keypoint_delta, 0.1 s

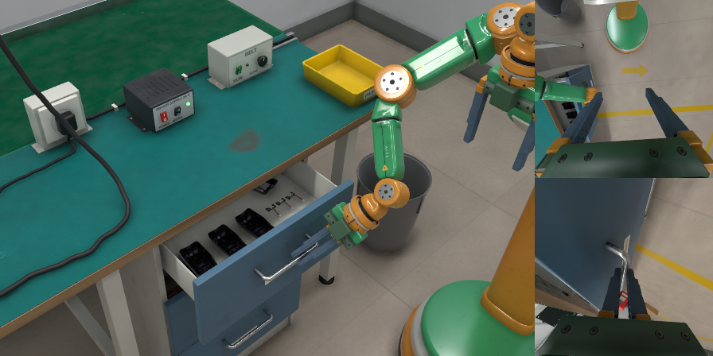R 85 924 763, -70 71 -9, 58 50 -65, 10. L 377 608 733, 0 100 0, 66 0 -75, 80. Camera 961, 1 68 73, 100 -2 0

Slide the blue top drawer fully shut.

R470503529500497504487489517 L499500500501501500500501500
